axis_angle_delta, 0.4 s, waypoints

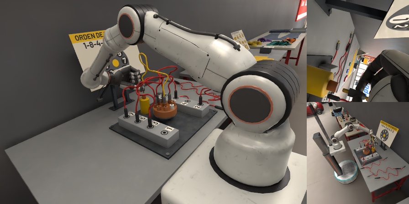R 654 -288 983, -70 -60 -40, 63 -78 6, 1, tips 24 50 153, 26 80 156, 9 64 89, -14 60 80, -31 59 73. Base. Camera 0 383 1328, 61 -67 -43, -76 -64 -7

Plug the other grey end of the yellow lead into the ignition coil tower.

position: 0.1 -0.1 -0.7; rotation: 0.99 0.11 -0.05 0.5; gripper: 0.1; thumb: 0.4 2.6 -1.4; index: 0.6 -2.5 -1.7; middle: 0.0 -0.1 0.0; ring: 0.0 0.0 0.0; little: 0.1 0.0 0.0
base: 0.0 0.0 0.0
